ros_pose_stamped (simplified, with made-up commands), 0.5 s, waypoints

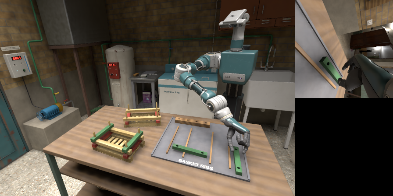R 623 174 926, 55 17 -82, -28 96 0, 16, tips 15 25 124, 15 69 126, 6 44 74, -10 41 66, -22 39 60. Base. Camera 1298 237 1427, -71 -60 -38, -62 78 -6
pose: {position: {x: 0.6232, y: 0.1735, z: 0.9255}, orientation: {x: -0.136, y: 0.944, z: 0.045, w: 0.298}}
gripper: {position: 0.0163}
thumb: {thumb_x: 0.0151, thumb_y: 0.0248, thumb_z: 0.1243}
index: {index_x: 0.0155, index_y: 0.0685, index_z: 0.1257}
middle: {middle_x: 0.0064, middle_y: 0.0437, middle_z: 0.0743}
ring: {ring_x: -0.0096, ring_y: 0.0407, ring_z: 0.0661}
little: {little_x: -0.0215, little_y: 0.0388, little_z: 0.0597}
base: {forward: 0.0000, left: 0.0000, turn_left: 0.000}

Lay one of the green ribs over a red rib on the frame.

pose: {position: {x: 0.6290, y: 0.1778, z: 0.8913}, orientation: {x: -0.131, y: 0.943, z: 0.047, w: 0.301}}
gripper: {position: 0.0166}
thumb: {thumb_x: 0.0150, thumb_y: 0.0247, thumb_z: 0.1243}
index: {index_x: 0.0151, index_y: 0.0682, index_z: 0.1258}
middle: {middle_x: 0.0063, middle_y: 0.0439, middle_z: 0.0747}
ring: {ring_x: -0.0096, ring_y: 0.0407, ring_z: 0.0662}
little: {little_x: -0.0213, little_y: 0.0386, little_z: 0.0600}
